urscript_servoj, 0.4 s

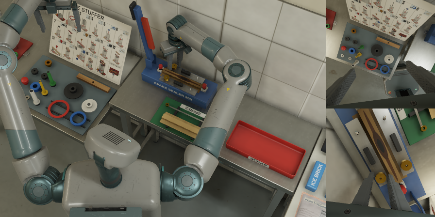R joints 105 31 -104 77 -75 84 19, 717 -211 904, 2 4 -100, -42 91 3, 33. L joints 135 20 -125 56 -47 101 -153, 681 231 1192, 0 0 -100, 0 -100 0, 128. Torso joints 571. Base. Camera -488 -181 2447, 53 1 -85, 0 -100 -2
servoj([1.8331, 0.5405, -1.8210, 1.3462, -1.3160, 1.4679, 0.3350]) # right
rq_move(189) # right
servoj([2.3567, 0.3427, -2.1820, 0.9728, -0.8213, 1.7715, -2.6658]) # left
rq_move(0) # left
set_torso([0.571])
set_base([0.000, 0.000, 0.0000])

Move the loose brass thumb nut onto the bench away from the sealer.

servoj([1.8175, 0.5460, -1.7929, 1.3514, -1.3376, 1.4813, -0.1584]) # right
rq_move(217) # right
servoj([2.3569, 0.3436, -2.1820, 0.9748, -0.8214, 1.7704, -2.6650]) # left
